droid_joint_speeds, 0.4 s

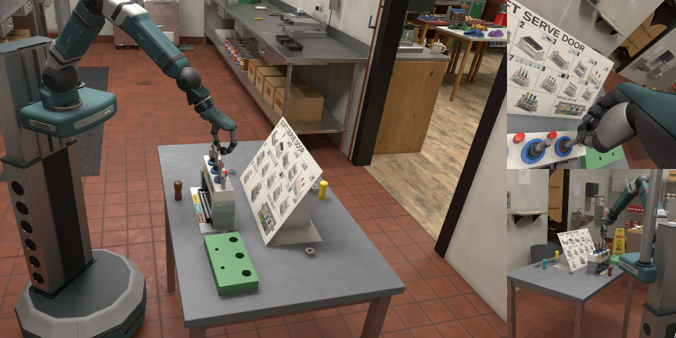R joints 0 31 98 13 0, 684 12 1109, 2 0 -100, 100 -1 2, 14, tips 16 31 124, 21 61 125, 4 60 125. Torso joints 748. Base. Camera 1193 -1086 1714, -30 82 -49, 92 38 7

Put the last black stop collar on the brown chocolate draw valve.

[0.04, 0.02, 0.01, -0.04, 0.01, 1.00, 0.000, 0.000, 0.000, 0.000, 0.000, 0.000, 0.000, 0.000, 0.000, 0.000, 0.000, 0.000, 0.000]
